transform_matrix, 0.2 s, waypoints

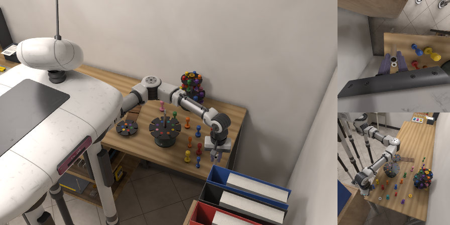R 536 -438 94, 0 -1 -100, -37 93 -1, 19. Base. Camera -402 -706 1256, 65 35 -68, 48 -88 0
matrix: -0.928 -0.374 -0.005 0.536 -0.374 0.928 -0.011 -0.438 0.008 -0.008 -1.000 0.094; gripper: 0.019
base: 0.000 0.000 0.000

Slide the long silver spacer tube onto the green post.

matrix: -0.647 -0.762 -0.030 0.571 -0.761 0.648 -0.036 -0.336 0.047 0.000 -0.999 0.214; gripper: 0.009
base: 0.000 0.000 0.001
